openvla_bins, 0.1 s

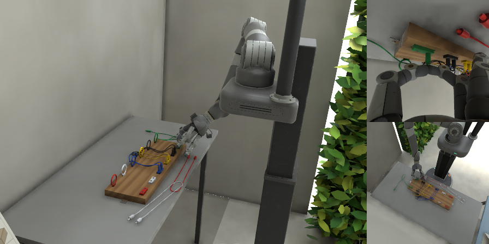R -27 93 1899, -80 61 3, 25 37 -89, 0, tips 0 -10 157, 30 108 170, 0 7 160, -30 94 176. Base. Camera 851, 6 -93 -37

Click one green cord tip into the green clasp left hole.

128 124 126 128 128 128 0 128 128 128 128 128 128 128 128 128 128 128 128 128 128 128
